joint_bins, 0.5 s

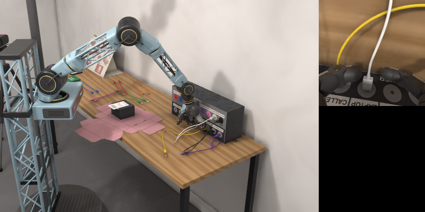R joints 7 53 17 93 -23 21 -108, 848 84 38, 26 10 -96, -63 77 -9, 32, tips 0 -29 158, 30 122 160, 0 26 161, -30 124 158. Torso joints 538. Base. Camera 610 -1929 1112, 1 91 -42, 100 -1 0

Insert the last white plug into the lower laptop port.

129 126 128 130 128 128 128 37 128 133 128 128 129 128 128 126 128 128 129 127 128 128 128 128
